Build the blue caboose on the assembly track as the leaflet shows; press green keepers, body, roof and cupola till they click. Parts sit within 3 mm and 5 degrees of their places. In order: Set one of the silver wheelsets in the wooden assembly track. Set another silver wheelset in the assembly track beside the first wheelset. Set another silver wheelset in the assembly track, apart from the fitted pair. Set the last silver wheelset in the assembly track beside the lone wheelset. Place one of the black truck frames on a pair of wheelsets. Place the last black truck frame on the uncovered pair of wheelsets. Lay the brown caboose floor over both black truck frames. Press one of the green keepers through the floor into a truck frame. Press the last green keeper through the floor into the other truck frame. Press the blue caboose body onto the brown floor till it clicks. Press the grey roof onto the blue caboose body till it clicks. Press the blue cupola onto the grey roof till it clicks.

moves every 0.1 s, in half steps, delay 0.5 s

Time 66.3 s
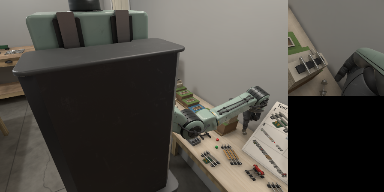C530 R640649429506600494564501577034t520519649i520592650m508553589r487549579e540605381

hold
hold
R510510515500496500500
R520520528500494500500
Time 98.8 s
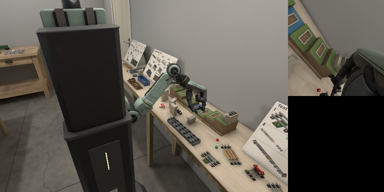C530 R573627443516586452595500532030t519522649i519589650m508554576r487552568e476634441

B540500499
B544500499
B549500499
B553500499
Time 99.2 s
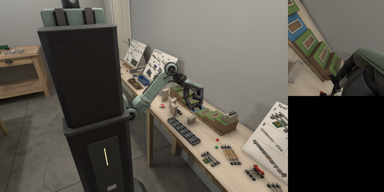C530 R568627453516586452595500532030t519522649i519589650m508554576r487552568e472634449

B556500499
B558500499
B561500499
B563500499
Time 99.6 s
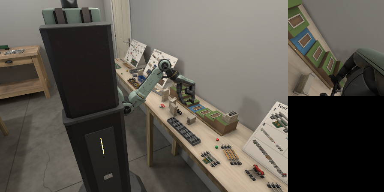C530 R560627469516586452595500532030t519522649i519589650m508554576r487552568e463634467

B564500499
B564500499
B562500499
B561500499
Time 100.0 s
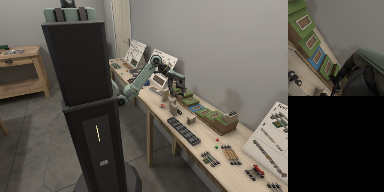C530 R549627492516586452595500532030t519522649i519589650m508554576r487552568e452634490

B560500499
B558500499
B554500499
B550500499
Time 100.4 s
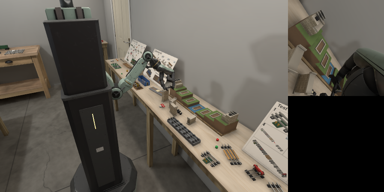C530 R537627517516586452595500531030t519522649i519589650m508554576r487552568e440634516

B546500499
B541500500
B536500500
B530500500
